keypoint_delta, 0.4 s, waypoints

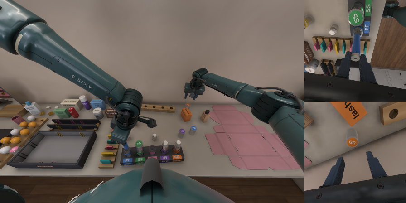R 263 446 548, 6 96 29, -97 0 22, 48. L -119 378 209, -29 95 7, -20 1 -98, 19. Base. Head 0 41. Camera 1407, 0 66 75, 100 0 0

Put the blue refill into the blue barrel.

R501535500499499504498499500 L500500500501500504499500495 B500500500
